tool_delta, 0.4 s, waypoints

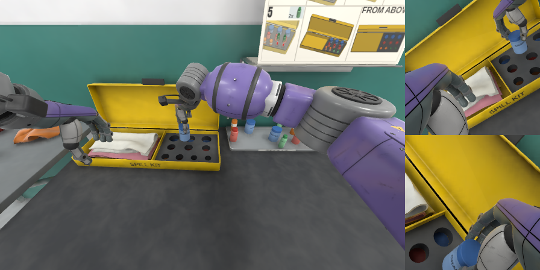R -74 299 438, 0 100 0, -35 0 94, 36, tips 16 20 124, 24 70 125, 6 71 126, -10 43 55. L -253 224 238, 0 100 0, -1 0 -100, 60, tips 15 -9 124, 21 -84 125, 4 -84 125, -13 -85 121. Base. Head 0 38. Camera 416, 0 62 79, 100 0 0

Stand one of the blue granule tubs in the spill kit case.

R535545513499501496485t500511498i499496499m500494499r500499501 L500500500500500500501t500500500i500500500m500500500r500500500
